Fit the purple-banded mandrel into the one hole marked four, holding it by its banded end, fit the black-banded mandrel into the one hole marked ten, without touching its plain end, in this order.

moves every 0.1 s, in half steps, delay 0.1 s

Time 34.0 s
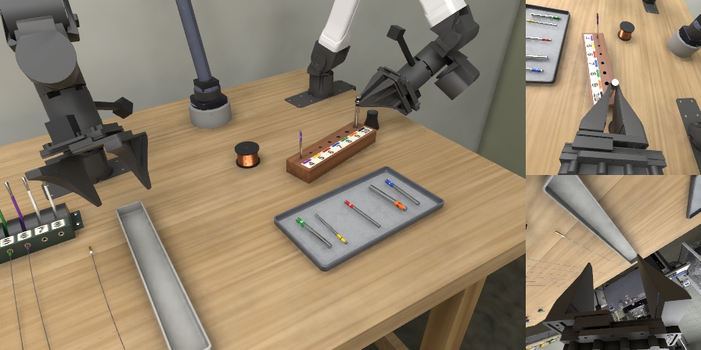C535 R445587365533584458594470514075 L543595443422553467462501592009

L502522500
L502524500
hold
hold
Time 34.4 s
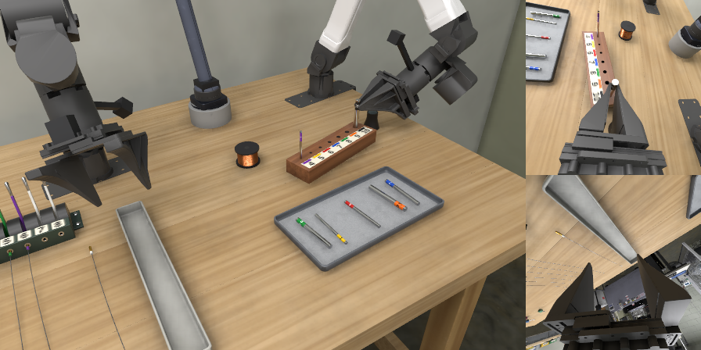C535 R445587365533584458594470514075 L543597443421552467461500592009

hold
L504508501497502494510
L506504501497502494518
L504502501
L504498499499502496500
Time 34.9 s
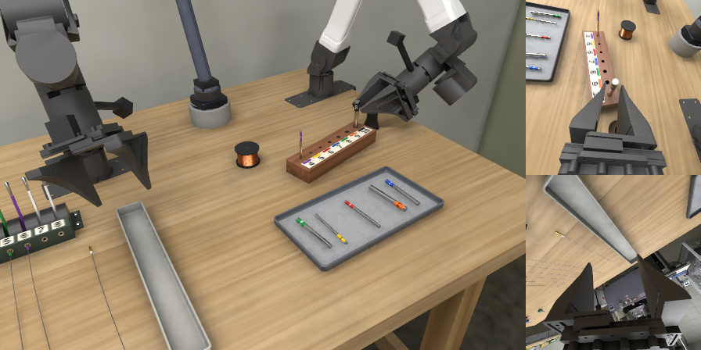C535 R445587365533584458594470514075 L543597443422553466461501592027

hold
L502500502
hold
hold
L507478507
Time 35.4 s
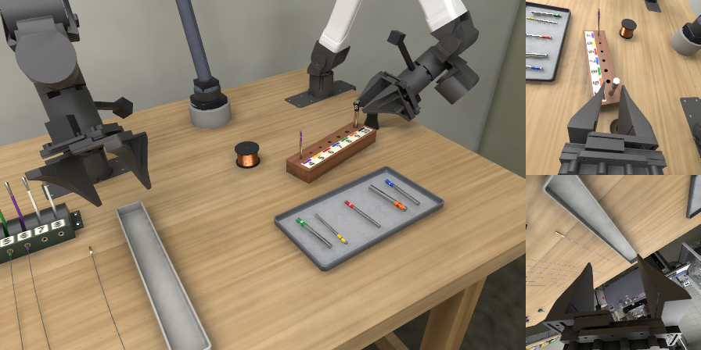C535 R445587365533584458594470514075 L543597443422553466461502592027

L516458512499500496503
L525446516494494491500
L530448522489486482505
L528454526486478476500
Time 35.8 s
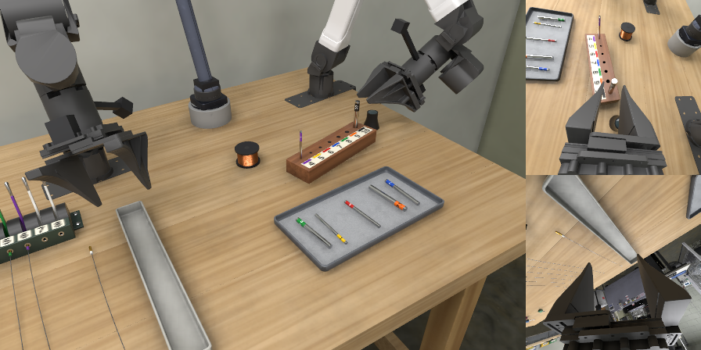C535 R445587365533584458594470514075 L547590445425555463459505591035

L527462528483476472504
L529468528483474470500
L531470527483472468504
L530470526483472470500
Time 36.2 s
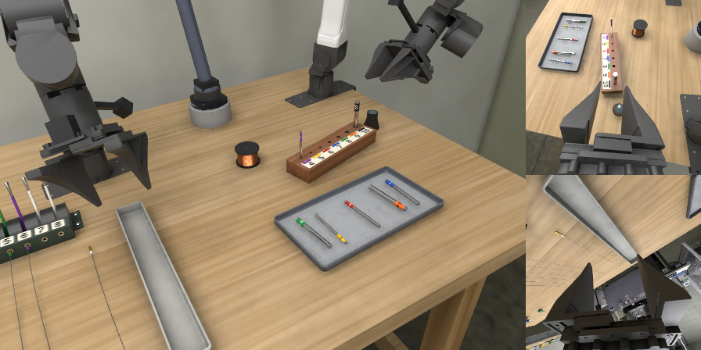C535 R445587365533584458594470514075 L552583450443562446448524582043

L530470524483474472500
L525474518486478478500
L516480514489484483500
L509488507492492489500
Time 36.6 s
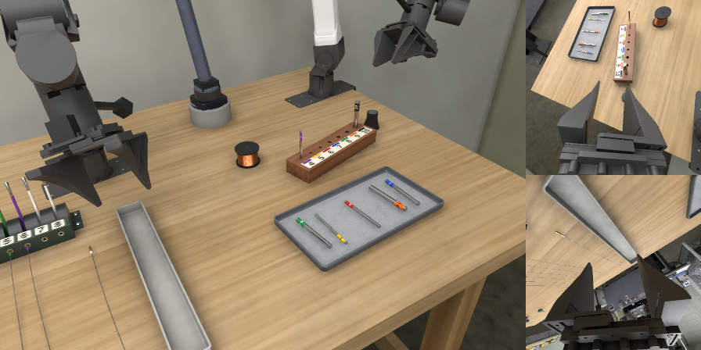C535 R445587365533584458594470514075 L557578454462565434442538571043

L504494501495496495503
hold
hold
hold
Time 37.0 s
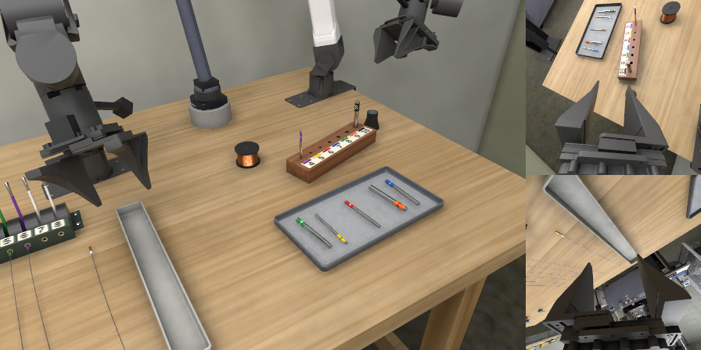C535 R445587365533584458594470514075 L558577455467565431441543568046

hold
hold
hold
hold
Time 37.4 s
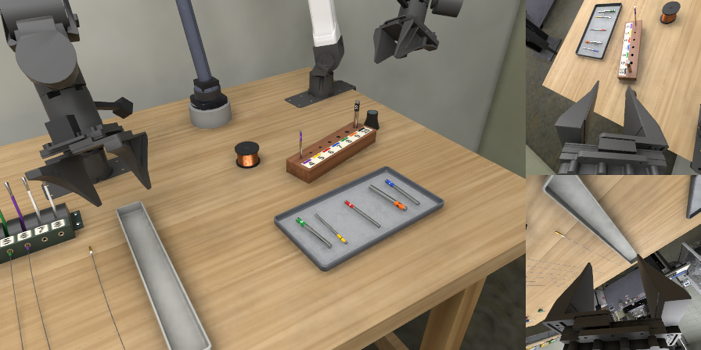C535 R445587365533584458594470514075 L558577455467565431441543568046

hold
hold
hold
hold
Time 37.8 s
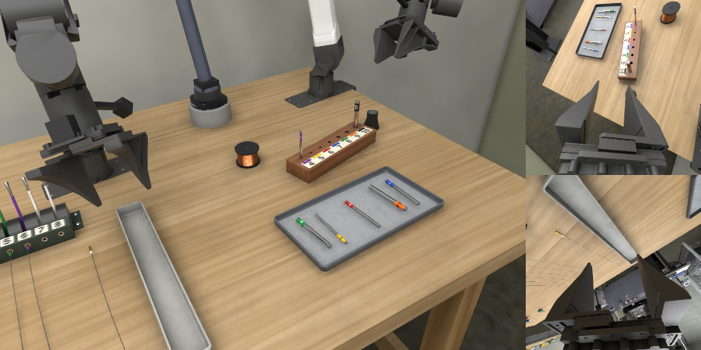C535 R445587365533584458594470514075 L558577455467565431441543568046

done
